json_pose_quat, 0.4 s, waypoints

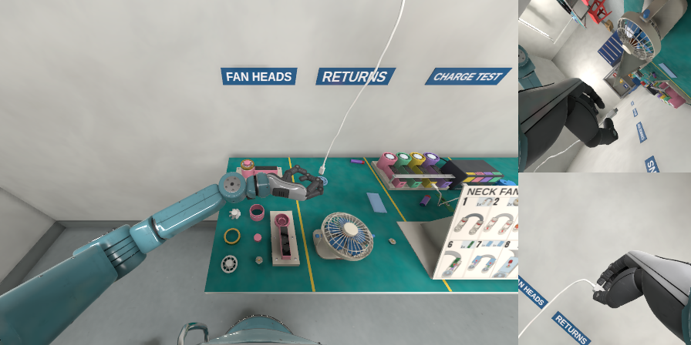R 474 -241 799, 63 11 -77, 75 13 64, 11, tips 15 32 124, 21 59 125, 4 58 125. L 472 -150 257, 69 -72 3, 72 69 -1, 13, tips 17 -27 107, 17 -67 108, 7 -43 74. Base. Head 0 46. Camera 136 0 604, 70 0 -72, 0 -100 0
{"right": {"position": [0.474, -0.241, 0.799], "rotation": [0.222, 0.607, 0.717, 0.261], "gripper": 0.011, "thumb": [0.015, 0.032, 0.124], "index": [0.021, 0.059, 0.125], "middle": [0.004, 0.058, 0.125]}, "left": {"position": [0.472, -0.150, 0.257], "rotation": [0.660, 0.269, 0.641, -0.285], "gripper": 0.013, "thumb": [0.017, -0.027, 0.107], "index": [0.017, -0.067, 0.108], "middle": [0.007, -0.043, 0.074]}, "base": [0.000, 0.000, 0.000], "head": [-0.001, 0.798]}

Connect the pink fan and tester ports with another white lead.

{"right": {"position": [0.474, -0.242, 0.799], "gripper": 0.000, "thumb": [0.017, 0.054, 0.116], "index": [0.021, 0.047, 0.120], "middle": [0.004, 0.049, 0.121]}, "left": {"position": [0.481, -0.178, 0.267], "rotation": [0.660, 0.269, 0.638, -0.291]}}
